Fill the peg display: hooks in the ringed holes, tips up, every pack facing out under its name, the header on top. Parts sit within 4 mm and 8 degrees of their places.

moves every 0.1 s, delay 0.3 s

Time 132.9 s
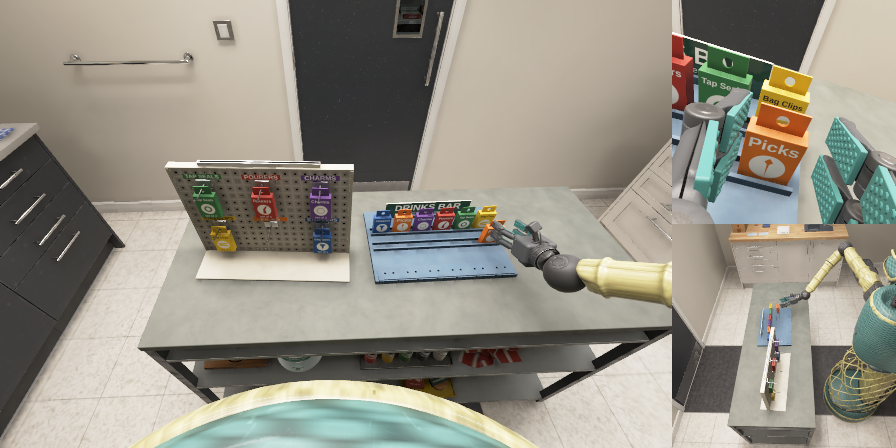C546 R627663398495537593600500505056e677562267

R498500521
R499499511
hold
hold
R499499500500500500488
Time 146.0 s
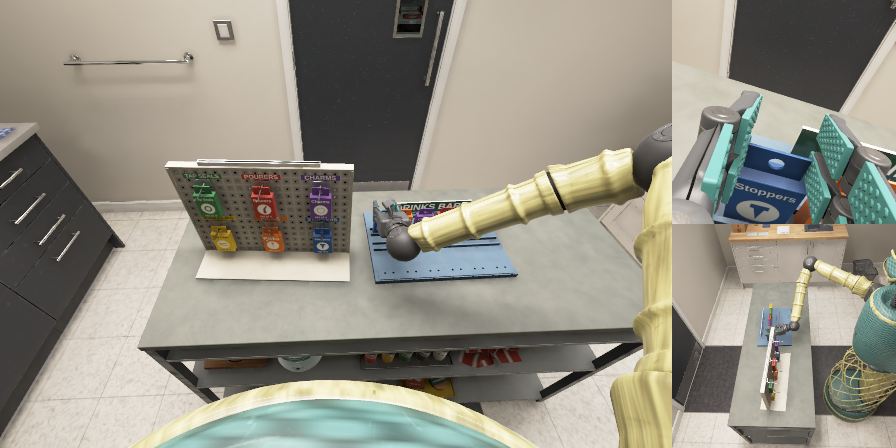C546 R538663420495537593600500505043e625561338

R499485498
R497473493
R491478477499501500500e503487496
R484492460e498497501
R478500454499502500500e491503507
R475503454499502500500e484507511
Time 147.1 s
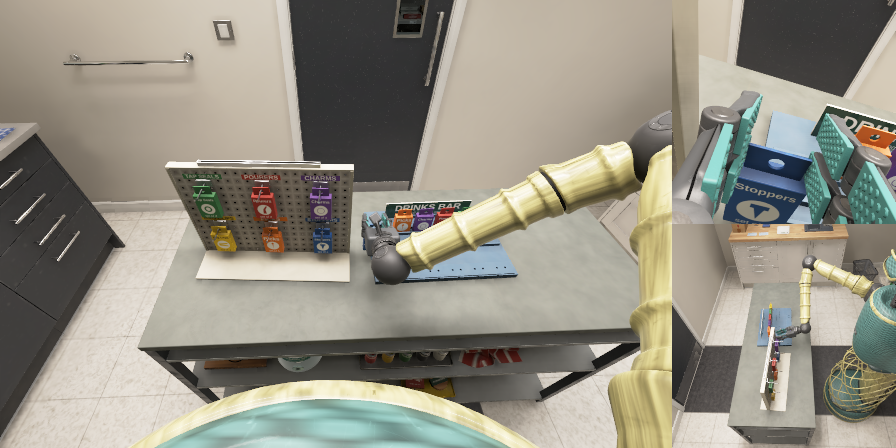C546 R524656394498539592600500502043e618559342

R453497473499502500500e455517520
R451496479499502500500
R453495487499502500500
R466495501
R481497512
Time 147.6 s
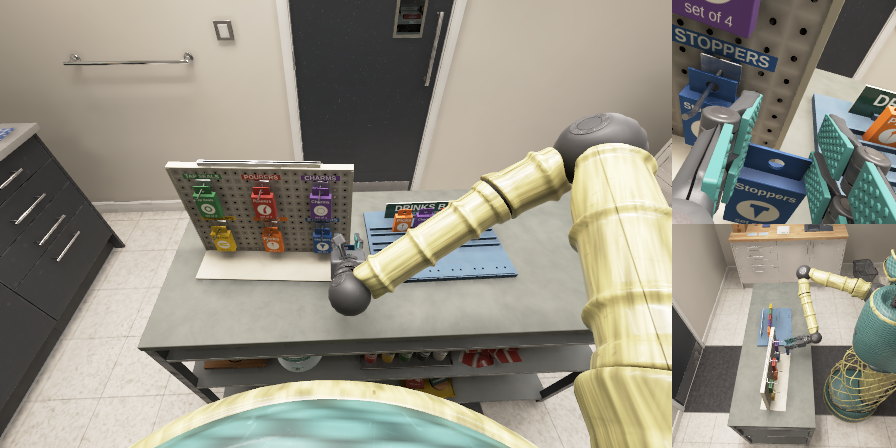C546 R501654376502542591600500498043e595566353

R494498512e498502502
Re503503501
hold
R499501500
R499500501
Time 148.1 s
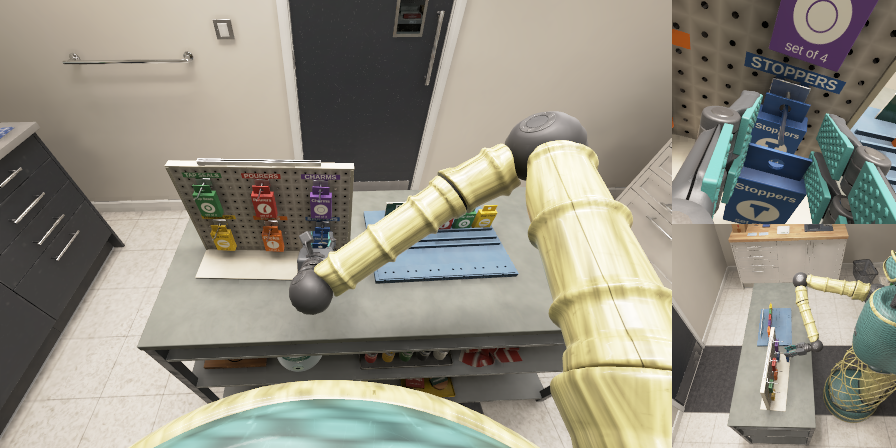C546 R488654378504543590600500496043e586569356

R500501505
R500502510
R500503512
R500503512
R500504512
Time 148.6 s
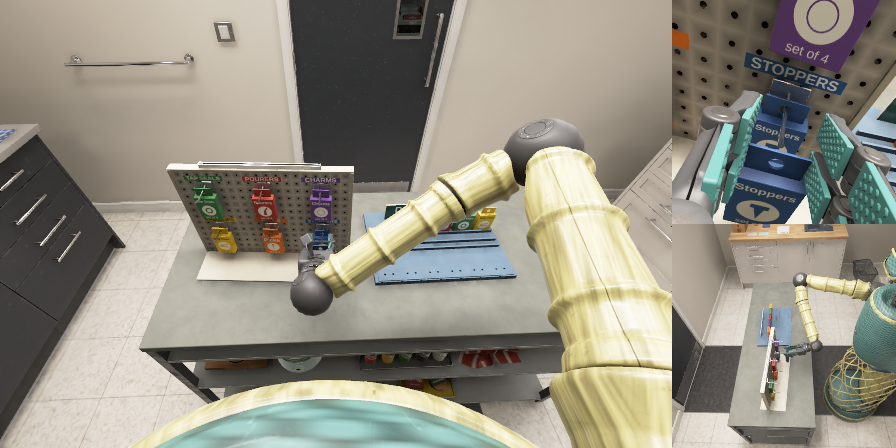C546 R488655379503543590600500496043e586570356

R500504512501500500500
R500503510503500500500
R500501509504500500500e499505501
R500501507504500500500
R500501505503500500500
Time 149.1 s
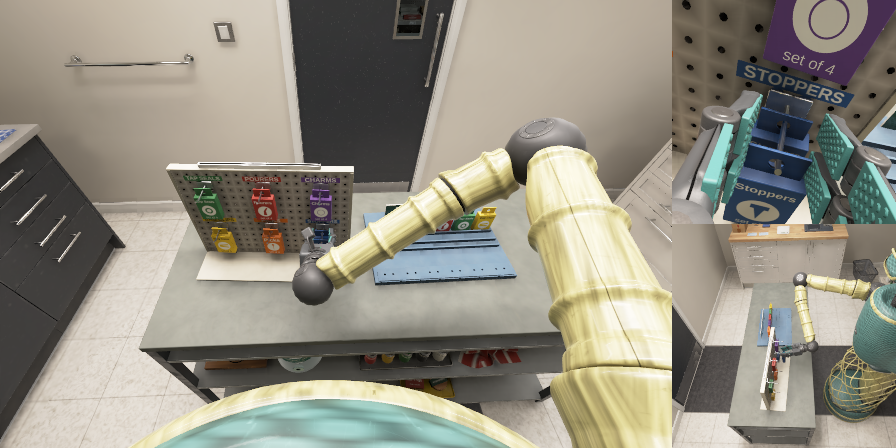C546 R488657386503542591600500496043e586569356

R500502502502500500500
R500501502502500500513
hold
hold
hold
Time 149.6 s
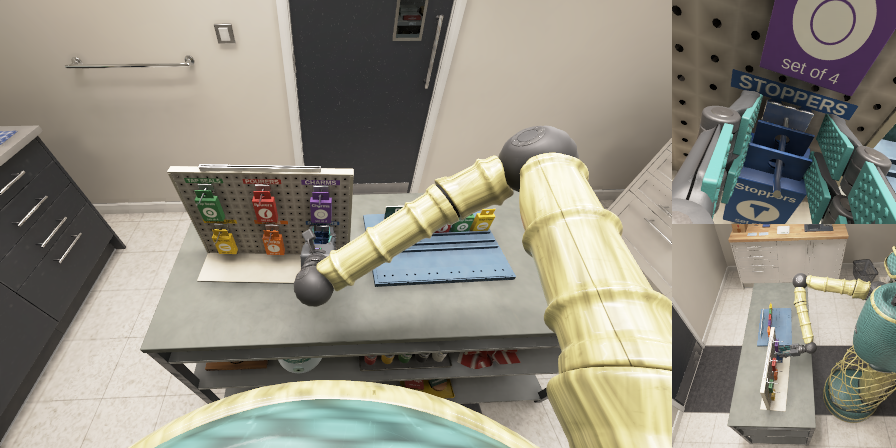C546 R489660389504536593600500496043e585573356

hold
hold
R499493486498500500500e504499500
R501487473496500500500
R508483467496500500500
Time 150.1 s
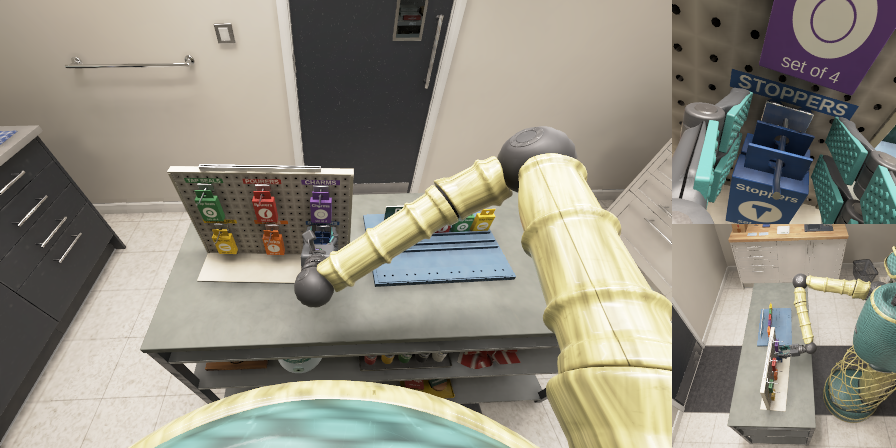C546 R489660390503536593600500496056e585573356

R518481471496500500500
R532488488498499500500e535485489
R545495507e548487483
R550501518500499500500e550488479
R548505522501498500500e549488478
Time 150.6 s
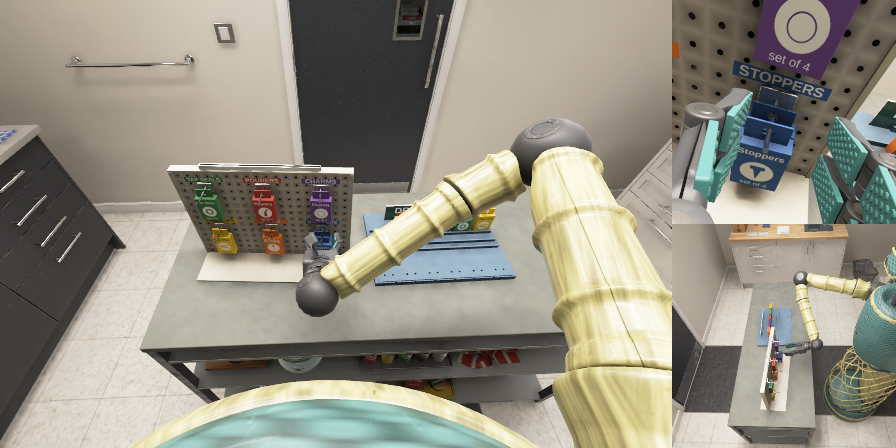C546 R494652377503542591600500497056e595567353

R545508524e544492478
R545509524501499500500e541495477
R544510525501498500500e538494477
R544511526501498500500e535496477
R543512527501498500500e533500477
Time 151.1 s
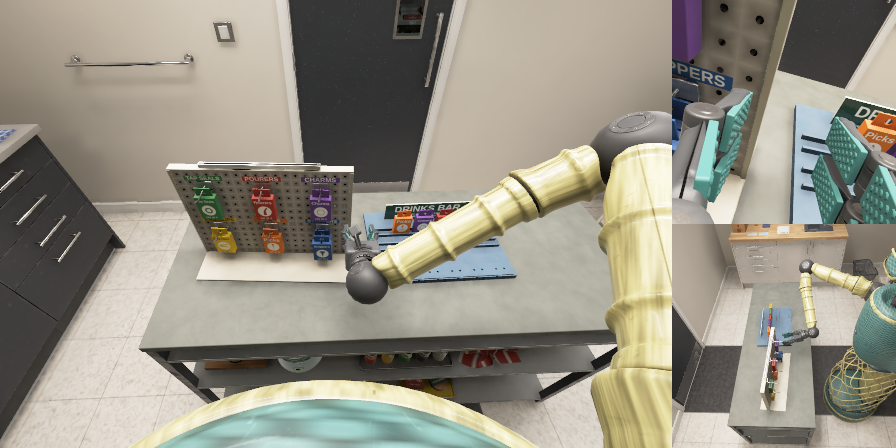C546 R519653387500540592600500499056e620561341

R541513527501498500500e531500478
R541513528501498500500e526500480
R539513527501498500500e522503482
R532511521e517503486
R522508514500499500500e510503491
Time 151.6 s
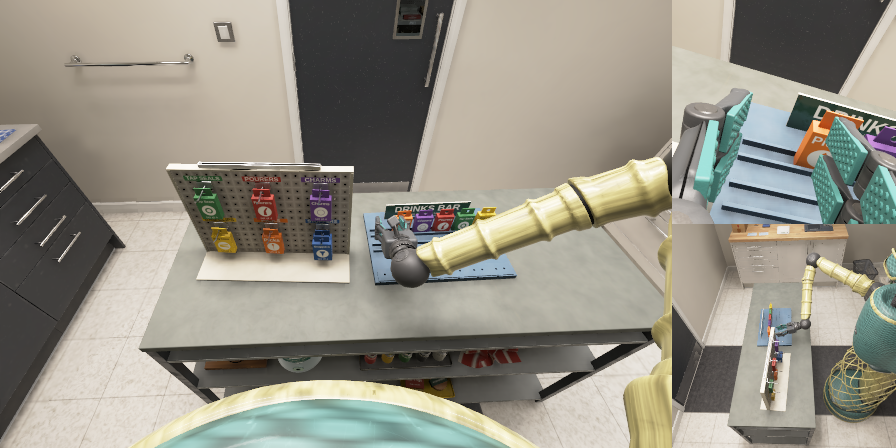C546 R543660401497538592600500503056e637560329

R510503507e504501496
R503501502e502502498
hold
hold
R498499512
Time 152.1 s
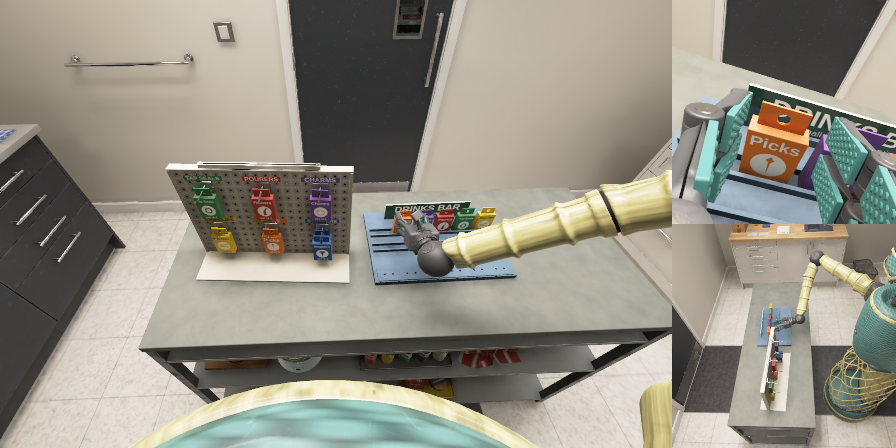C546 R556664410495537593600500506056e642561325

R497499523500500499497
R497500525
R498500521
R499499512
hold
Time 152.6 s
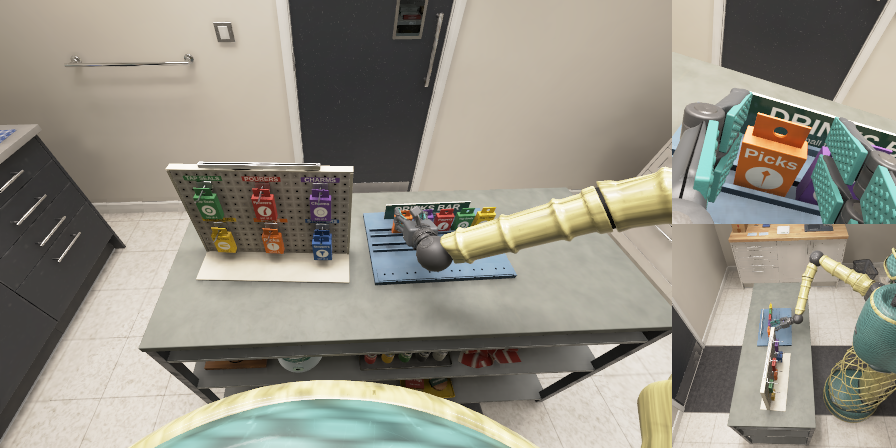C546 R555664415495537593600500506055e639561327

hold
R499500499500500500488
hold
R500500500
hold
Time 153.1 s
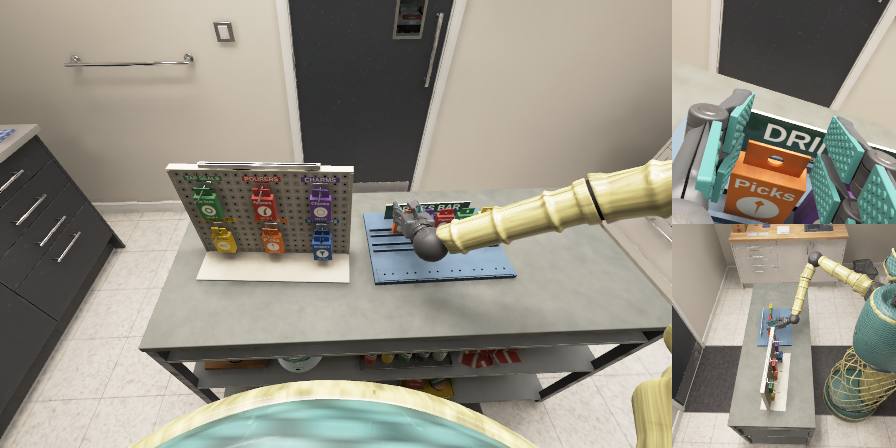C546 R555664421495538593600500505053e637560329

hold
hold
R498485498e505492495
R494472495
R481476482500501500500
R467489469
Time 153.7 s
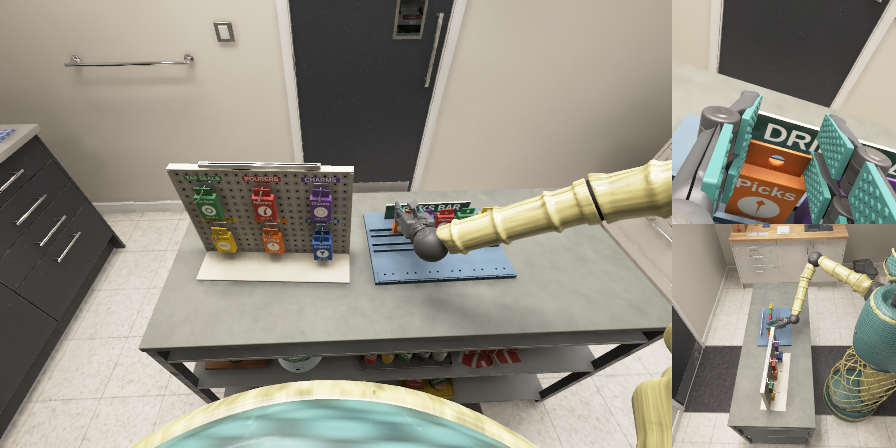C546 R555662420495538593600500505043e638559328

R461498464499501500500e483503514
R460501463499502500500e480508517
R460502462
R460501463500501500500
R458501464499501500500
